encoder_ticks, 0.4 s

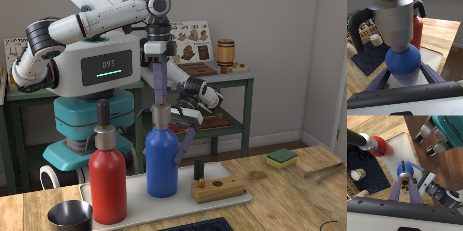R joints 122 12 -92 71 -63 103 -154, 471 -39 307, 3 1 -100, -58 81 -1, 25. L joints 49 30 -46 113 -109 67 -10, 471 -39 122, 24 -76 -61, -95 -30 0, 95. Torso joints 394. Base. Camera 1322 -760 700, -69 62 -37, 67 74 0
3440,2189,999,2858,1336,3217,296,25,2600,2387,1521,3331,804,2811,1931,95,394,0,0,2048

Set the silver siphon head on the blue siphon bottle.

3430,2181,997,2838,1340,3226,287,20,2600,2387,1521,3330,806,2811,1930,84,394,0,0,2048
